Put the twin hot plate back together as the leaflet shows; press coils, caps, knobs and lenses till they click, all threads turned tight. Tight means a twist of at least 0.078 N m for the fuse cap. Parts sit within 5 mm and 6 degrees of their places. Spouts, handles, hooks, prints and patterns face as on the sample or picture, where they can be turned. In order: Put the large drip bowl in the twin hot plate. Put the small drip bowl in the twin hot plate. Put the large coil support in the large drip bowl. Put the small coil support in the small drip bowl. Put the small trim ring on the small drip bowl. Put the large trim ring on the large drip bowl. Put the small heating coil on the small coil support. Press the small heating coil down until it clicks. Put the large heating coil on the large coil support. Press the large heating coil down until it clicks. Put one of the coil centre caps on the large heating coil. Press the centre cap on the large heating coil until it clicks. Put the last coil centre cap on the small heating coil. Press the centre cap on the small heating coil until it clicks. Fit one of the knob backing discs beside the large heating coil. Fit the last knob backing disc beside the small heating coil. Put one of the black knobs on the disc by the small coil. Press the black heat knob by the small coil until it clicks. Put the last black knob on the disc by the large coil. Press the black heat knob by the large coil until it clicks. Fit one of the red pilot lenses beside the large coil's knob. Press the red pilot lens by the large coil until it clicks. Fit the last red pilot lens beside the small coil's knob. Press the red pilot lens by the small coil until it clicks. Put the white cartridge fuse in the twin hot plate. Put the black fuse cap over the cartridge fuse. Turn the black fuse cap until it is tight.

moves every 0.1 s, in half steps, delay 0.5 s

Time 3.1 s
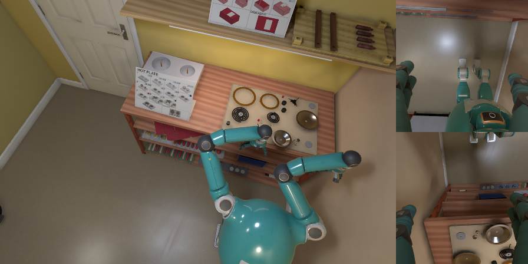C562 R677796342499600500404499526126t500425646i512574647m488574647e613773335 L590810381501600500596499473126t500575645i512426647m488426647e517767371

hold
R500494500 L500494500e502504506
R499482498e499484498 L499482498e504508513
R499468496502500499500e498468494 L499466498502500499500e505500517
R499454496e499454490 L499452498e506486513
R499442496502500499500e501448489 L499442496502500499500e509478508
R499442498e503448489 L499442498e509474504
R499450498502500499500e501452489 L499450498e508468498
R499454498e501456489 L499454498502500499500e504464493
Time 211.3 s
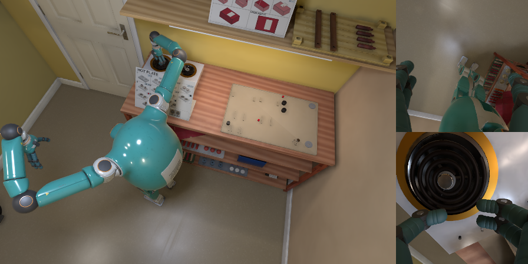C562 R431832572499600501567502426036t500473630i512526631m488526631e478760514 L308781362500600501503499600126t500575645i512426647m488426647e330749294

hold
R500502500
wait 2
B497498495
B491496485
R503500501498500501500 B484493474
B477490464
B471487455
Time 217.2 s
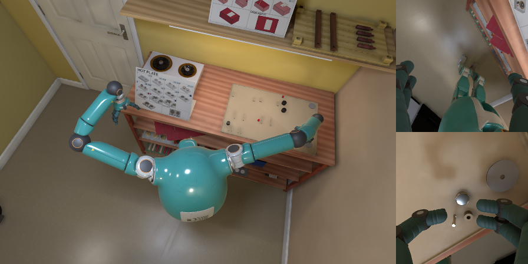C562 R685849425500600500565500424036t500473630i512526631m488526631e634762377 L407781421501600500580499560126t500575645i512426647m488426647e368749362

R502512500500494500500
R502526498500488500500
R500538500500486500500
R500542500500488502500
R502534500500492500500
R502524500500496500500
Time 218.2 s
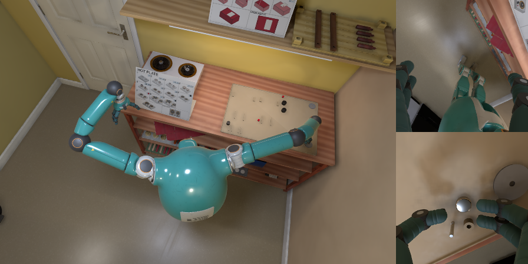C562 R684856425500600500571500430036t500473630i512526631m488526631e634765381 L407781421501600500580499560126t500575645i512426647m488426647e368749362

hold
R502502500
R502506500
R502510500
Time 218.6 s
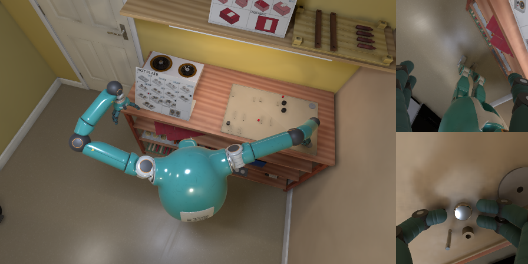C562 R685860425500600500573500431036t500473630i512526631m488526631e634767382 L407781421501600500580499560126t500575645i512426647m488426647e368749362

R502512500
R500500500
Ri500501500
hold
hold
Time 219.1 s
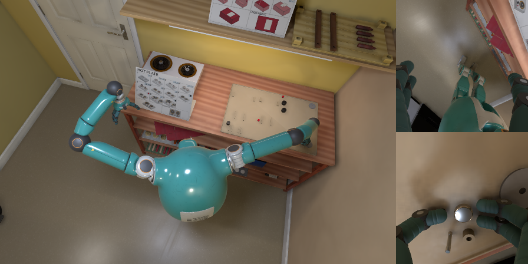C562 R685861425500600500572500431036t500473630i512526631m488526631e634768383 L407781421501600500580499560126t500575645i512426647m488426647e368749362

hold
hold
Rt500503500i500498500m500498500
Rt500505500i500495500m500495500
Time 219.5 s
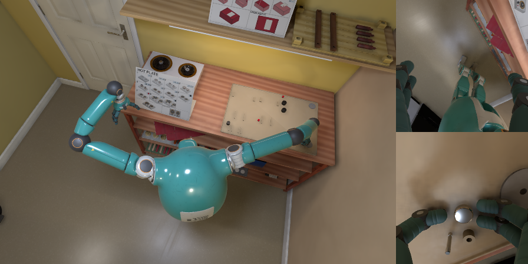C562 R685862425500600500572500431036t500473629i512526631m488526630e634768383 L407781421501600500580499560126t500575645i512426647m488426647e368749362

Rt500505500
Ri500495500m500495500
Rt500502500i500495500m500495500
Rt500502500i500495500m500495500
Rt500503500i500495500m500495500
Rt500503500i500495500m500495500
Rt500504500i500495500m500495500
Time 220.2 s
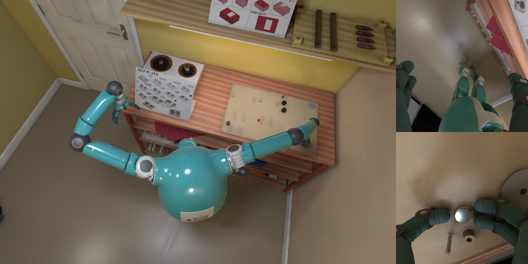C562 R685862425500600500572500431028t500477629i512522630m488522630e634768383 L407781421501600500580499560126t500575645i512426647m488426647e368749362

Rt500499500i500495500m500500501
R500502500i500495500m500501500
Ri500495500
Rt500503499i500500499m500498499
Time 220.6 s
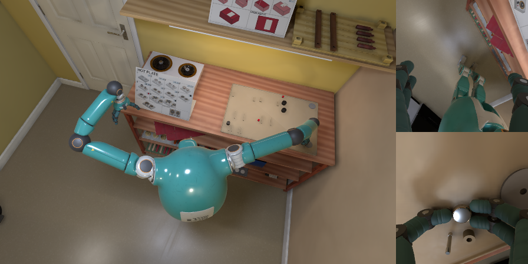C562 R685862425500600500572500431020t500479630i512517630m488516630e634768383 L407781421501600500580499560126t500575645i512426647m488426647e368749362

Rt500505499i500499499m500496499
R500504500t500507498i500498498m500495498
Rt500504499i500498499
R500502500t500505498i500497498
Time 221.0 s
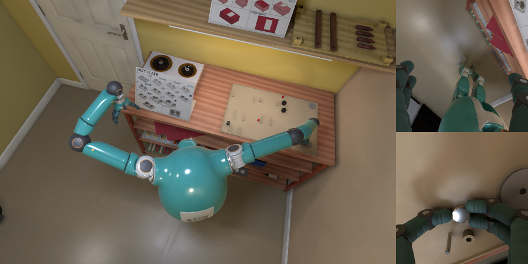C562 R685862425500600500572500431018t500479630i512512631m488516631e634768383 L407781421501600500580499560126t500575645i512426647m488426647e368749362

hold
Rm500495498
hold
Ri500496498
hold
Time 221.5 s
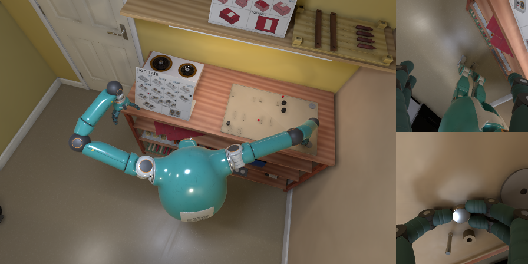C562 R685862425500600500572500431016t500480629i512512631m488515631e634768383 L407781421501600500580499560126t500575645i512426647m488426647e368749362

hold
R500484498
R500462500
R495434507500502500500t500504499i500498499m500496498
R483420516500506500500
R471414532500516500500
R456418548500526500500i500497498
R444432564500536500500
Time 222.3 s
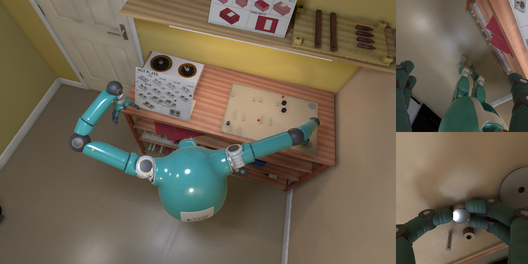C562 R685859425500600500572500431016t500480629i512512631m488515631e634767383 L407781422501600500580499560126t500575645i512426647m488426647e368749362

R437450571500546500500t500504498m500495498
R434470575500552500500
R437484571500554500500
R439494572502556500500
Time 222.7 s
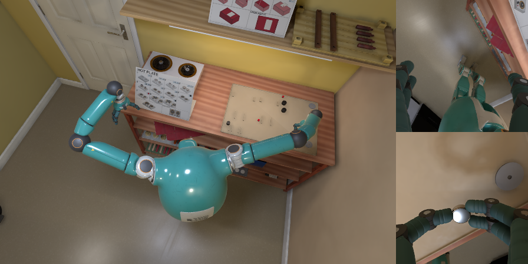C562 R680842430500600500567500426016t500481630i512512631m488515631e634761377 L407781421501600500580499560126t500575645i512426647m488426647e368749362

R439500570502556500500m500495497
R437502569500552500500t500505498i500496498m500494497
R437502569500548500500
R446500563500540500500e480504550
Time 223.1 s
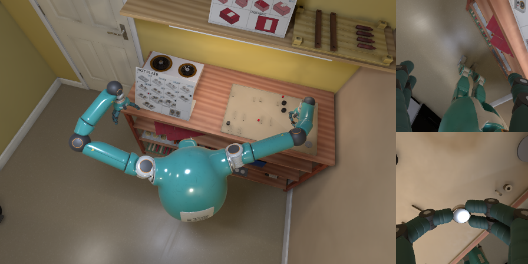C562 R666832445500600500538499407016t500481630i512512631m488515631e633760379 L407781421501600500580499560126t500575645i512426647m488426647e368749362

R453500556502532500500t500504498i500497498m500495497e481504546
R463498543502522500500
R474502526500512500500
R488502514
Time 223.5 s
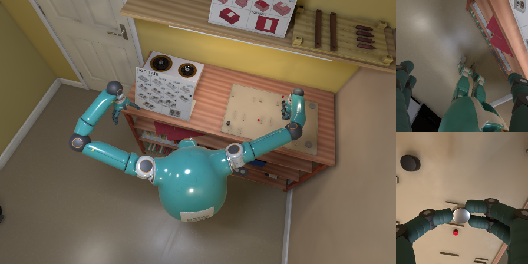C562 R653831460500600500499500400016t500481630i512512631m488515631e631763388 L407781421501600500580499560126t500575645i512426647m488426647e368749362

R497500506500502500500
hold
hold
hold
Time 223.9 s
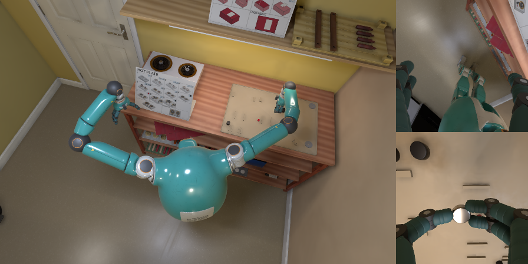C562 R643831471499600500478500402016t500480630i512512631m488515631e627764398 L407781421501600500580499560126t500575645i512426647m488426647e368748362

hold
hold
hold
hold
B501500503
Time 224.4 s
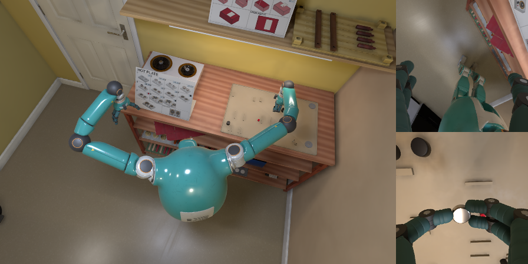C562 R642831472499600500477499403016t500480630i512512631m488515631e626765400 L407781421501600500580499560126t500575645i512426647m488426647e368749362

B505502511
B510504523
B515506535
B520508546
B525511555
R500500500 B528512564
B530513570
B532514575
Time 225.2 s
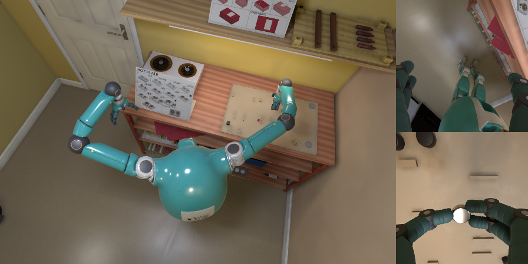C562 R637831478499600500480500402016t500480630i512512631m488515631e623765406 L404780420500600501578499563126t500575645i512426647m488426647e366749360

B533515577
B533515577
B532515575
B530514572
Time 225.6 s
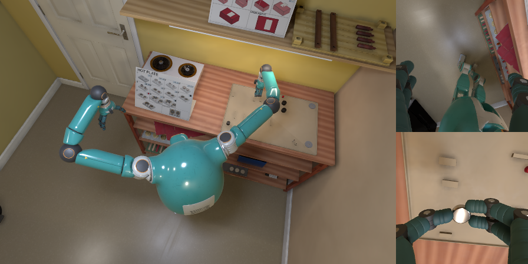C562 R608832508499600500496499400016t500480630i512512631m488515631e606765434 L386781413500600501567499574126t500575645i512426647m488426647e360749347

Rt500503499 B528513567
B526511560
B522509551
B517507541
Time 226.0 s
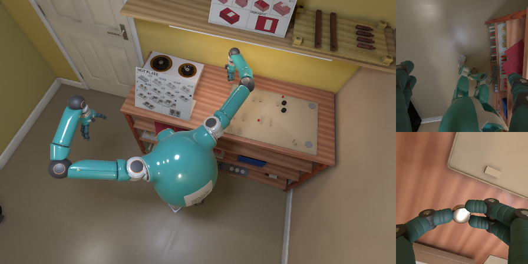C562 R558832541500600499519499402016t500480630i512512631m488515631e573765468 L365781398500600501548499588126t500575645i512426647m488426647e354749328

B512505529
B508503517
hold
hold
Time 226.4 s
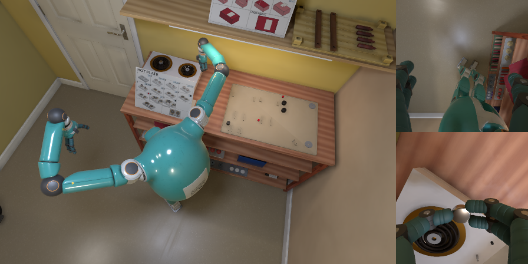C562 R509831560500600499539499408016t500480630i512512631m488515631e539765492 L349781380500600501529499596126t500575645i512426647m488426647e352749310

hold
hold
hold
R500508500
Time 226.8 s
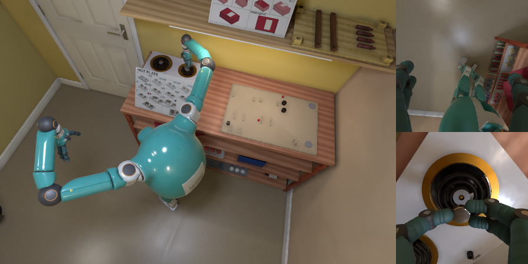C562 R485831566500600499547499412016t500480630i512512630m488515631e521765501 L342781371500600501520499598126t500575645i512426647m488426647e353749301

R503520500
R504530499
R504534499
R504532499
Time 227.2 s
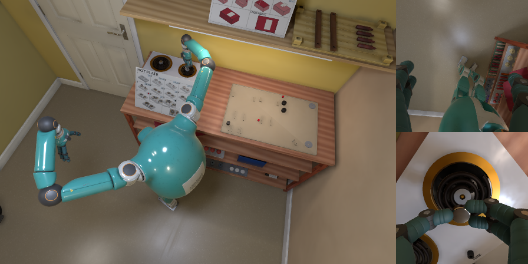C562 R486831566500600499547500412016t500480630i512512630m488515631e522765501 L343781371500600501520499598126t500575645i512426647m488426647e353749301

R502526499
R500518500
R500512500
hold
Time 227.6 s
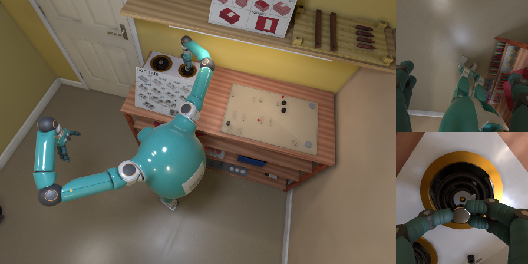C562 R486835565500600499547499412016t500480630i512512630m488515631e522766501 L343781371500600501520499598126t500575645i512426647m488426647e353749301

hold
hold
R501502502
R503504500
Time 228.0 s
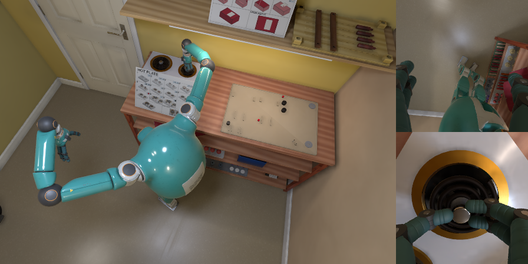C562 R486841565500600499547499412016t500480630i512512630m488515631e521767501 L343781371500600501520499598126t500575645i512426647m488426647e353749301

R503508500
R502510499
R500510500
R500500500t500505498m500495498
hold
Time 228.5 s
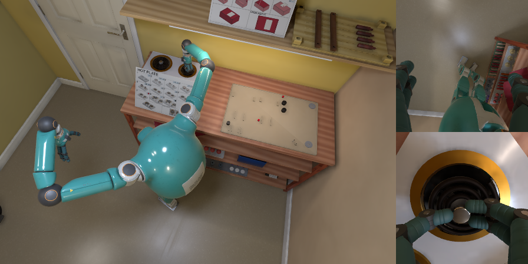C562 R486842565500600499547499412016t500480630i512512630m488515631e521768501 L343781371500600501520499598126t500575645i512426647m488426647e353749301

hold
hold
R500500500
hold
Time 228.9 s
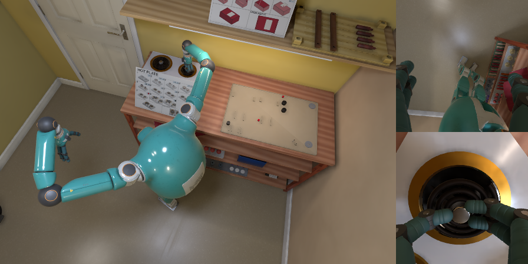C562 R487843565499600499547500412016t500480630i512511630m488515630e521768501 L343781371500600501520499598126t500575645i512426647m488426647e353748301

Rt500502499i500498499m500497498
R500498500t500501500i500499500m500499500
Rt500499500i500501500m500501500
Rt500497500i500503500m500503500
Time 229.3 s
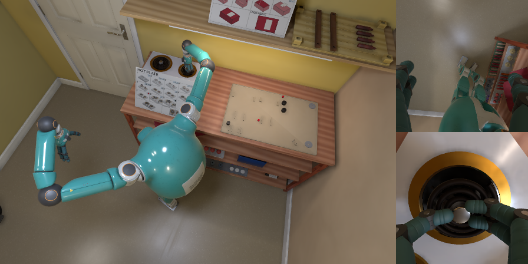C562 R487843565500600499547499412016t500481630i512512630m488515630e522768501 L343781371500600501520499598126t500575645i512426647m488426647e353749301

Rt500496500i500504500m500504500
Rt500494500i500509500m500506500
Rt500498500i500508500m500505500
hold
hold
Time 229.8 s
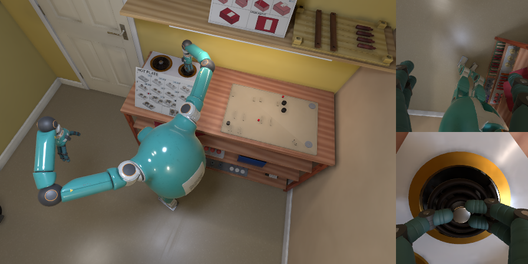C562 R487843565500600499547499412017t500480630i512512630m488516631e522768501 L343781371500600501520499598126t500575645i512426647m488426647e353749301

R500484500
R500470500i500501500
R500476500
hold
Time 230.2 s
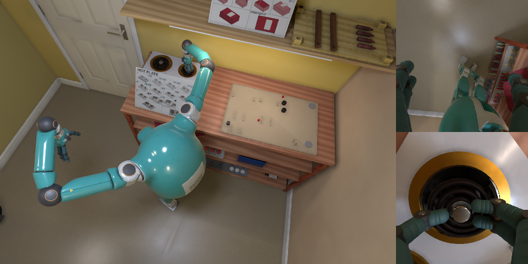C562 R487843565500600499547499412028t500475630i512520630m488521631e522768501 L343781371500600501520499598126t500575645i512426647m488426647e353749301

R500500500
hold
Rt500505500i500496500m500496500
R499502496t500506500i500495500m500495500
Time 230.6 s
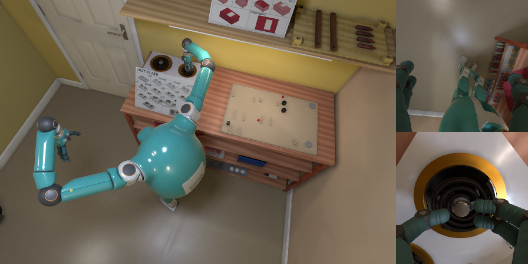C562 R487839565500600499547500412029t500476630i512522630m488522631e522767501 L343781371500600501520499598126t500575645i512426647m488426647e353749301

R498504491m500495500
R499504490t500503500i500495500m500495500
R501504494t500502500i500495500m500495500
R502504499t500503500m500495500
R502506499t500503500i500495500m500495500
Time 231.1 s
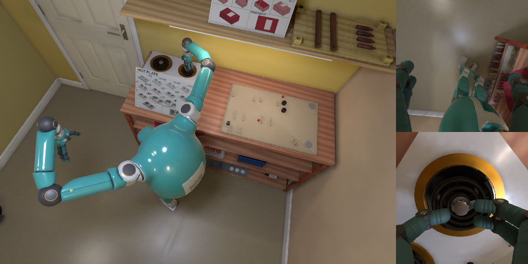C562 R487838565500600499547499412026t500478630i512521630m488521631e522766501 L343781371500600501520499598126t500575645i512426647m488426647e353749301

R500506500t500504500i500495501m500495500
R500508500t500504500m500495500
R500510500t500504500i500495500m500495500
R500512500t500504500i500494500m500495500
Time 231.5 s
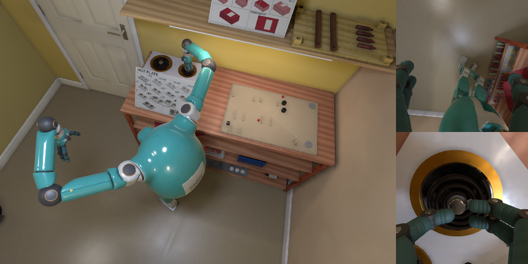C562 R487839564500600499547500412016t500482630i512515630m488515631e523766500 L343781371500600501520499598126t500575645i512426647m488426647e353749301

R500512500t500504500m500495500
R500516497t500504500i500496500m500497500
R500520497t500504500
R502524499t500503501
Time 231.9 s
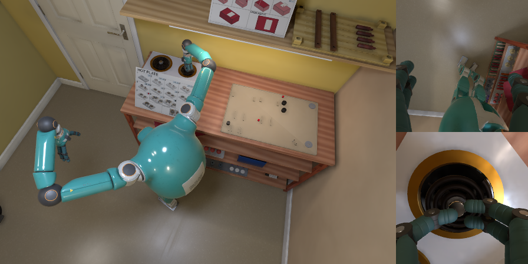C562 R487841564500600499547499412006t500487630i512510631m488509631e523766500 L343781371500600501520499598126t500575645i512426647m488426647e353749301

R502526499t500502502
R502530499t500499501i500500501m500500501
R503534497t500501500i500498500m500498500
R503538497t500504498i500496498m500496498
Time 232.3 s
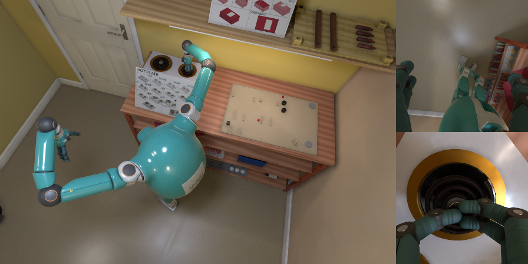C562 R487842564499600500547500412000t500491628i512504630m488504630e523767500 L343781371500600501520499598126t500575645i512426647m488426647e353748301

R502542499m500496499
R502542499
R501504504499500498500 L501500507
Ri500497502
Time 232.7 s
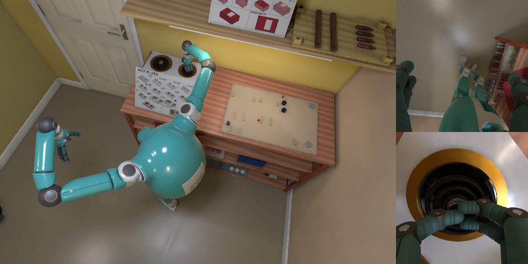C562 R486842564499600500547501412000t500493627i512503628m488503628e523767500 L342781371500600501520499598126t500575645i512426647m488426647e353749301

hold
hold
hold
hold
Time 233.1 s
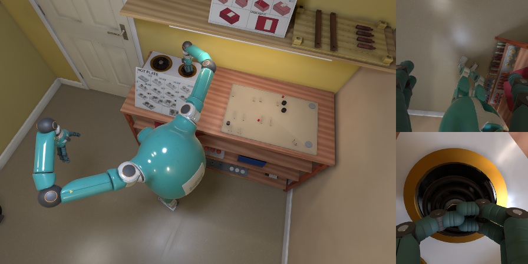C562 R487843563499600501547501412000t500494624i512501626m488501626e523767500 L342781370501600501520499598126t500575645i512426647m488426647e353749301

R500490500499498498500m500497500
R500470500t500494503i500507503m500507503
R500450500497500500500t500479507i500518506m500518506
R500448500t500472507i500532507m500532507 L500500500
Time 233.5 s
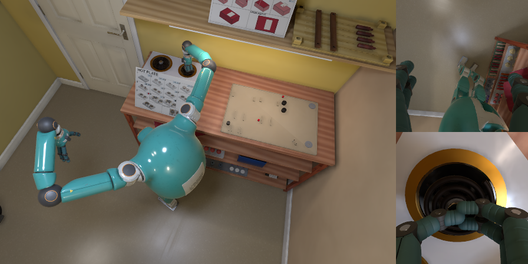C562 R487842564499600500547501412000t500495626i512502628m488502628e524767500 L343781371500600501520499598126t500575645i512426647m488426647e353749301

R500468500t500474505i500528505m500528505
R500490500i500520502m500520502
Rt500493501
Rm500504500
hold
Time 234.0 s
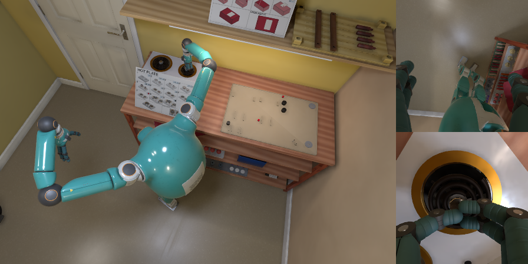C562 R487836564500600499547500412001t500489629i512507631m488507631e524765500 L343781371500600501520499598126t500575645i512426647m488426647e353749301

Re496490498
hold
Re493484498
hold
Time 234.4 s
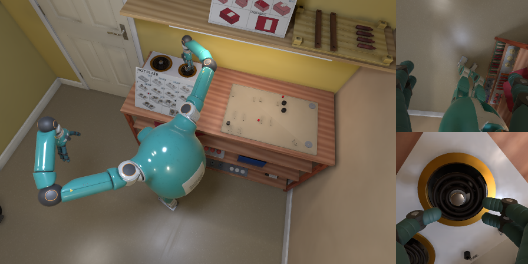C562 R487832564500600499547499412054t500464634i512535636m488535636e524765500 L343781371500600501520499598126t500575645i512426647m488426647e353749301

Re492484499
hold
Re493486498
Re490486501
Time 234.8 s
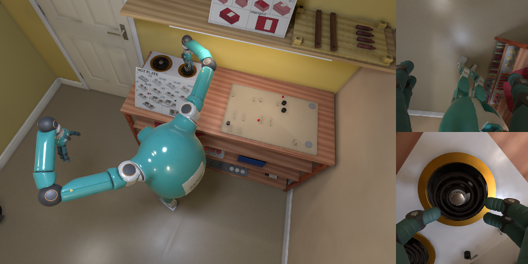C562 R487832564500600499547500412056t500463635i512536636m488536636e524763499 L343781371500600501520499598126t500575645i512426647m488426647e353748301

Re489482499
R500502500e489484499
Re493490498
hold
